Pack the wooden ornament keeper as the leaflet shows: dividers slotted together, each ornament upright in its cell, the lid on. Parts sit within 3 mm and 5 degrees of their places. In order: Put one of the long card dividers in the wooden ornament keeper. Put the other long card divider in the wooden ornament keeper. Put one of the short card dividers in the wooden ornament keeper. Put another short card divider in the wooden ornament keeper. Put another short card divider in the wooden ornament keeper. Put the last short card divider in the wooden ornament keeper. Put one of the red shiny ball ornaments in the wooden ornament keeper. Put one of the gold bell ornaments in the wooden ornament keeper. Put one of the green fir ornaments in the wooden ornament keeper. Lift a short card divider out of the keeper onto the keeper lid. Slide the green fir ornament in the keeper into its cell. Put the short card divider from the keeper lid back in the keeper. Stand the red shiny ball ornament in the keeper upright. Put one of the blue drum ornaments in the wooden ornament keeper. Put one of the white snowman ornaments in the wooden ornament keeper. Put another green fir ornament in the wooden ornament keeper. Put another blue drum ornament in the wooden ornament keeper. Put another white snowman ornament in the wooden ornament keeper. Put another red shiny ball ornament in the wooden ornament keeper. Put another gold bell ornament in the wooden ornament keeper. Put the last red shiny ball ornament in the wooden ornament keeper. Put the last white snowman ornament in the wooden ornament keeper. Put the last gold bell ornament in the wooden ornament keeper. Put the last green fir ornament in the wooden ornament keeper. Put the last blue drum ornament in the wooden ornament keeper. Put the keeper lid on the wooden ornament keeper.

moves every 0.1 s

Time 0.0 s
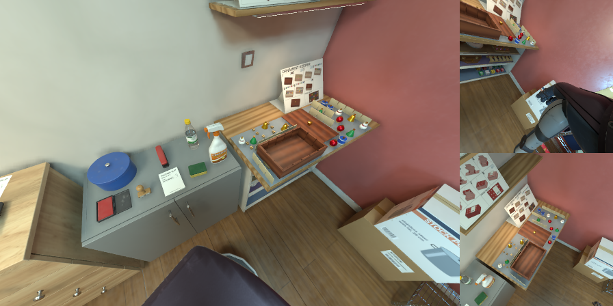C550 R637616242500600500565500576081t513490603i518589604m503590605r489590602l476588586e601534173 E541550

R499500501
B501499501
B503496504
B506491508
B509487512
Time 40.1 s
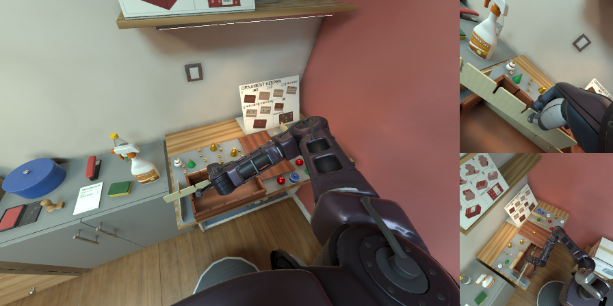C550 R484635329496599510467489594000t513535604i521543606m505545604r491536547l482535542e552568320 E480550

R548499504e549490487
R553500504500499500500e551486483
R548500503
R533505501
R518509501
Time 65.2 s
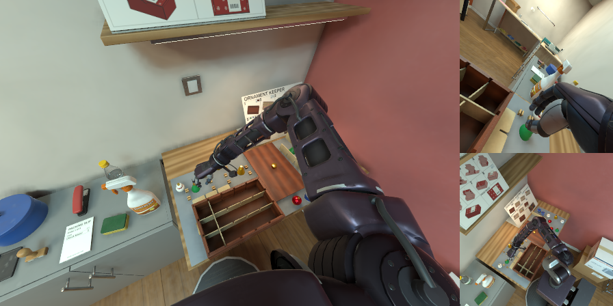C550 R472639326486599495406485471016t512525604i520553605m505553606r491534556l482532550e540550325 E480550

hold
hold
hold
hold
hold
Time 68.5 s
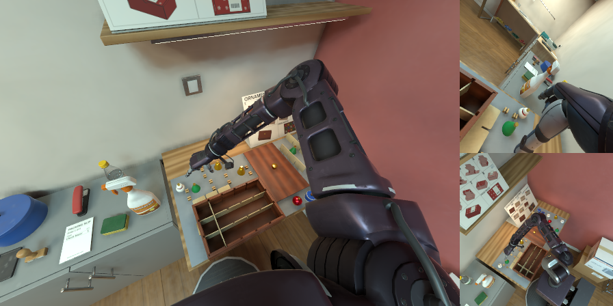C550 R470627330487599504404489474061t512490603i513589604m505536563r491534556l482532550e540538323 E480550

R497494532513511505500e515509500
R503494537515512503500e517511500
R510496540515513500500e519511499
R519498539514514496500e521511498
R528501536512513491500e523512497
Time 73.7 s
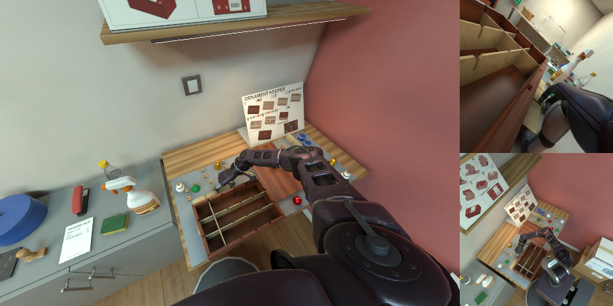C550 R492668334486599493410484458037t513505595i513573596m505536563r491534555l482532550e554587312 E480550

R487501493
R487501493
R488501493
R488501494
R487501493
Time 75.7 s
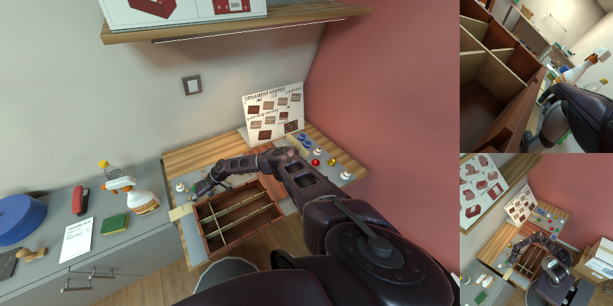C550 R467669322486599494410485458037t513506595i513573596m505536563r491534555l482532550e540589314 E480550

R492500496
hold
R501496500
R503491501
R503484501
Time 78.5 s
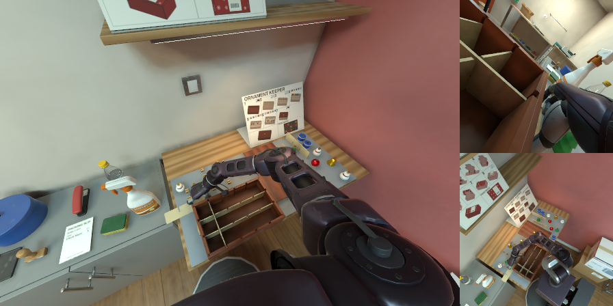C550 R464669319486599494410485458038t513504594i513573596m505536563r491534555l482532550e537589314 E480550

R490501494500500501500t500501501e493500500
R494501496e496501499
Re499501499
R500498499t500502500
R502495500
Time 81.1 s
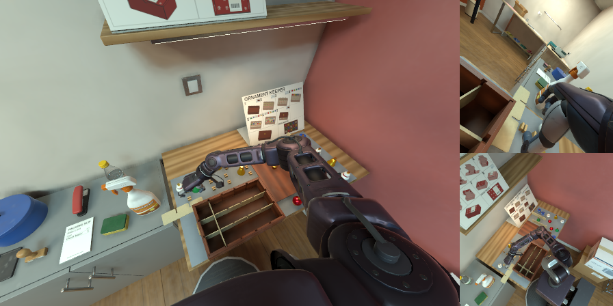C550 R460648318486599495408485463038t513505595i513573596m505536563r491534555l482532550e545581317 E480550

R495492495500520498500
R495497494500522498500e499483507
R494498493499522497500e502500500
R492499492499523497500e506520491
R491500493500525497500
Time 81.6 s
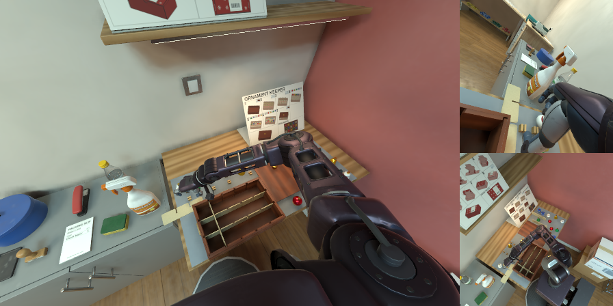C550 R457646315491600499400491502038t513505595i513573596m505536563r491534555l482532550e546578318 E480550

R490499494501529497500
R490499494501531497500
R489499493501532497500
R489500493501532496500
R489500492500532496500e474523486
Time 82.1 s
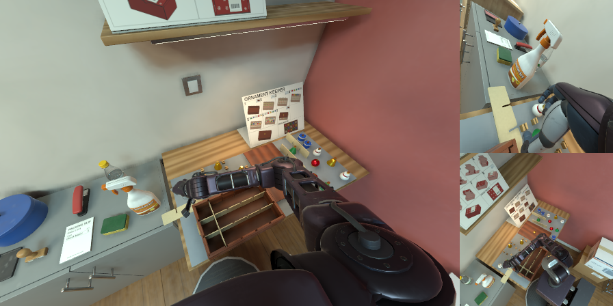C550 R453646312497600503415496553038t513505595i513573596m505536563r491534555l482532550e542595309 E480550

R490501493500531496500
R492502493500529496500e470514489
R491504492500526496500e462482512
R492507492500523496500e449447531
R495511498501520496500e447440528
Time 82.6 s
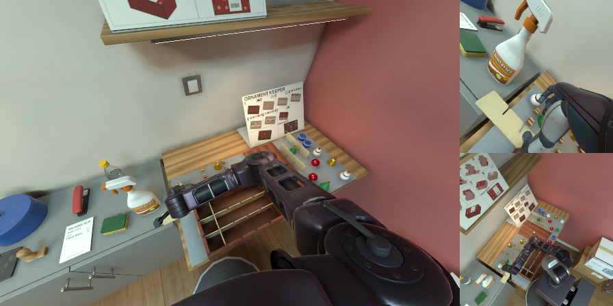C550 R449648309503600502447500585038t513505595i513573596m505536563r491534555l482532550e524591312 E480550

R497519501501513497500e463468509
R497525499500506499500e481497496
R499525497
R500519498
R500511499
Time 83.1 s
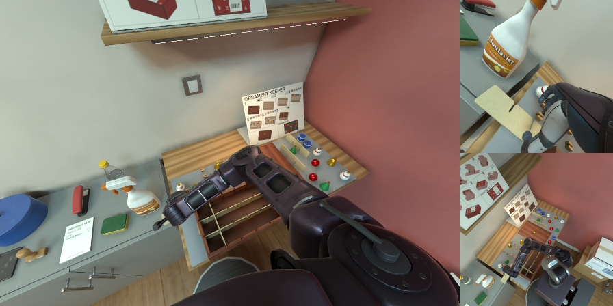C550 R448659309505600502454500589038t513505595i513573596m505536563r491534555l482532550e514587312 E480550

hold
hold
hold
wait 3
R499506499
R499513499
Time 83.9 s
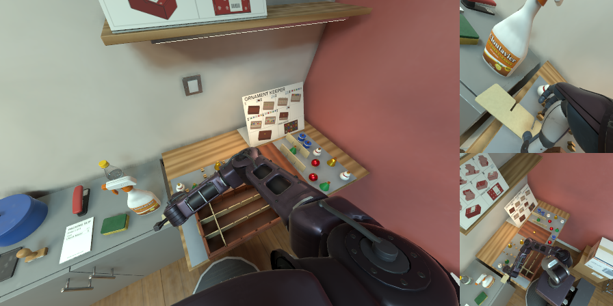C550 R448661309505600502454500589038t513505595i513573596m505536563r491534555l482532550e514588311 E480550

R499517499
R500518499
R500515499
R499511499501500500500
R499508499e496502497
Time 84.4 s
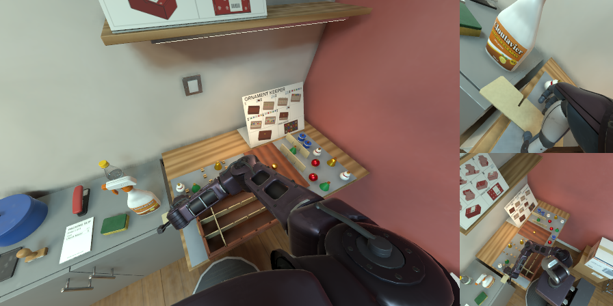C550 R448668309505600502454500589038t513505595i513573596m505536563r491534555l482532550e514592308 E480550

R499508499
R500508500
R500507499
R500504499
hold
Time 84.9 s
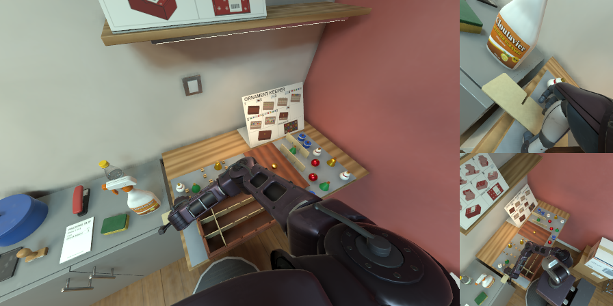C550 R448671309505600503454500589038t513505595i513574595m505536563r491534555l482532550e513593307 E480550

hold
Rt500505496i500494496
hold
hold
Rt501505499i501496500
Rt501505500i501495500
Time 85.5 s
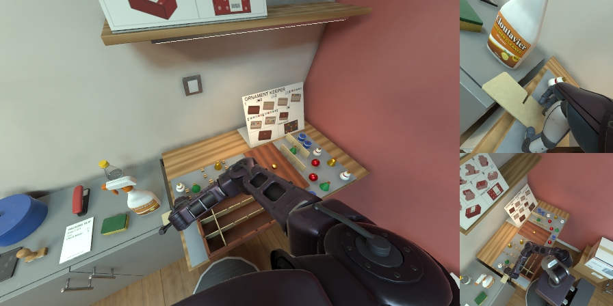C550 R448671309505600503454500589029t513511591i513567592m505536563r491534555l482532550e513594307 E480550

Rt500502500i500499500
Rt500503500i500497499m500500499r500500499
Rt500504499i501495498m500500497r500500497l501500498
Ri501495499
Rt500505499i501494499m500500497l501500498
Rm500500497r500500498l501500498
Rr500500498
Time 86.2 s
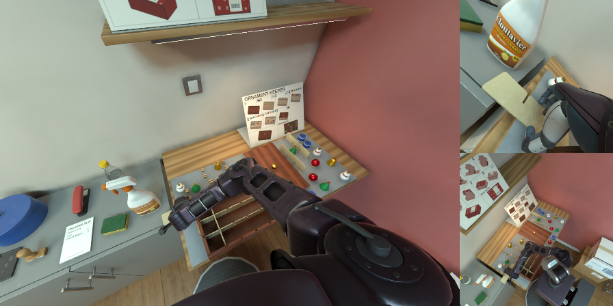C550 R448671309505600503454500589028t513511591i513568592m505536558r491533552l483532547e513594307 E480550

Rm500500497r500500498l500500498
hold
Rm500500498r500501498l500501499
R499501500
hold
Rm500501499r500501499l500501499
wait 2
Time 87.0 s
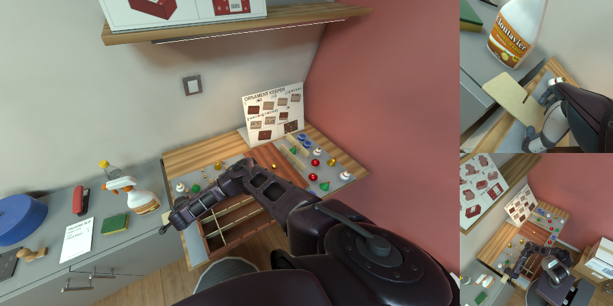C550 R448671309505600503454500589029t513511591i513568592m505537554r492535549l482534544e513594307 E480550

R499500500
R499498500
R499495500
R500493500
R500491500
R500490500
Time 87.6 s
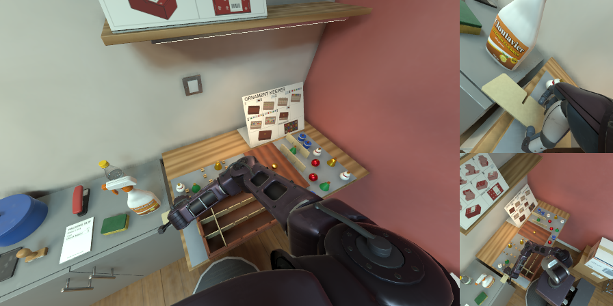C550 R448669309505600503454500589029t513512591i513568592m505537554r492535549l482534544e513593308 E480550

R499489501
R498488502
R498488502
R498487502e498491506
R498488502
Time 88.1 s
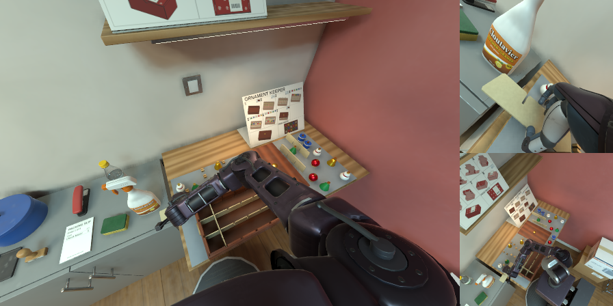C550 R447663310505600503454500589029t513512591i513568592m505537554r492535549l482534544e514589310 E480550

R498489502
hold
hold
R500500499
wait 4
R500490499
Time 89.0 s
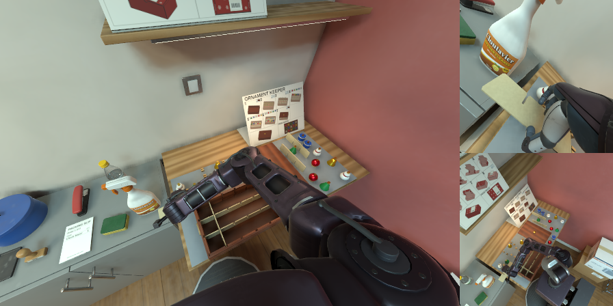C550 R447660311505600503454500589029t513512591i513568592m505537554r492535549l482534544e514587311 E480550

R500479499
R501466498e502479511
R503460497500499500500e501466516
R507466495500491500500e505465516
R509478494499482499500
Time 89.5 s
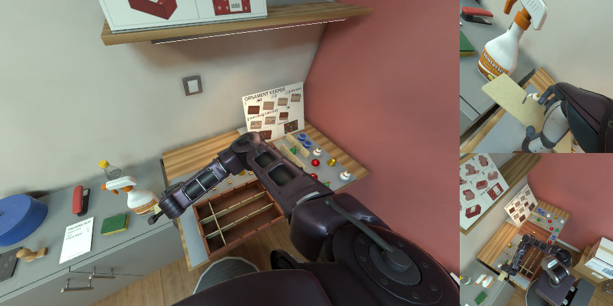C550 R448645310504600503450499587029t513512591i513568592m505537554r492535549l482534544e515576317 E480550

R512488494499474499500
R513493493499469500500
R515497492499467500500
R516499491499466500500
R516500491499467500500
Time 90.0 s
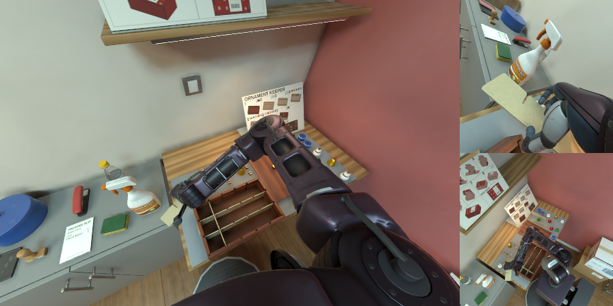C550 R454642307503600504417501555029t513512591i513568592m505537554r492535549l482534544e528567322 E480550

R514499491499467501500
R513500492499467500500
R512500494499467500500e501471504
R510500496498467500500
R508499497498467499500
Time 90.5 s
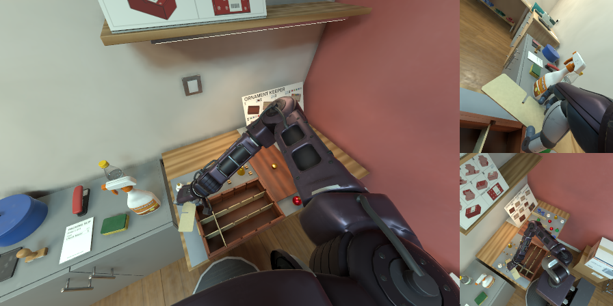C550 R461642304500600504400500500029t513512591i513568592m505537554r492535549l482534544e532555324 E480550

R505500498499467499500
R503499500500469499500
R502499500499476500500e478482496
R501499500499484499500e490496498
R502501500500489498500
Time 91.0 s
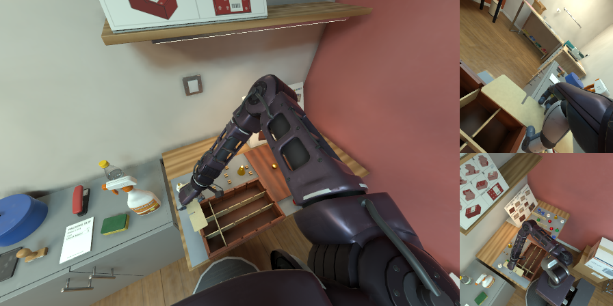C550 R464642304499600502413500451029t513512591i513568592m505537554r492535549l482534544e522544323 E480550

R502500500500490499500
R500500500500491500500
R499500500500491500500
R499500499500488500500
R500499500500479500500e498507500
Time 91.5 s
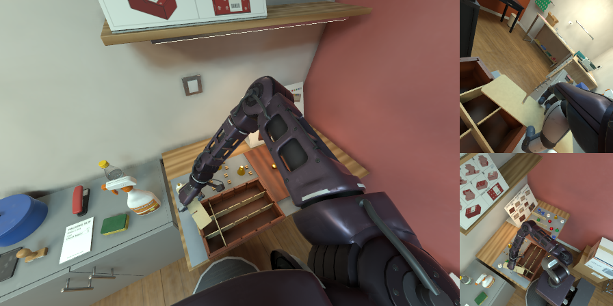C550 R465642304500600502423501436029t513512591i513568592m505537554r492535549l482534544e520545323 E480550

R500499501500471499500e497513500
R501501502500467499500
R500503502500470499500
R500509501499479499500
R499514500500488499500e506533500
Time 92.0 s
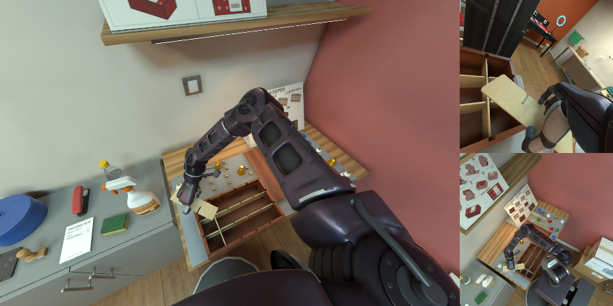C550 R465643305500600501461501408029t513512591i513568592m505537554r492535549l482534544e516551322 E480550

R500517500e512534500
R501515500501499500500e509525499
R500508499
hold
hold
